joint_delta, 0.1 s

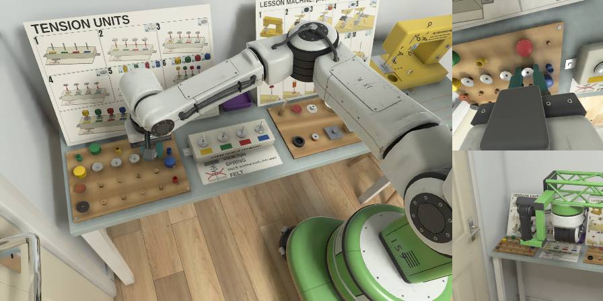R joints 90 85 -104 101 83 -77 100, 699 -397 19, 0 1 -100, -100 -4 0, 24. Torso joints 369. Base. Camera 722 42 704, -26 -49 -83, -95 30 12

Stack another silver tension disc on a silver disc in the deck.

R510519518518518485503494 T502 B500500500
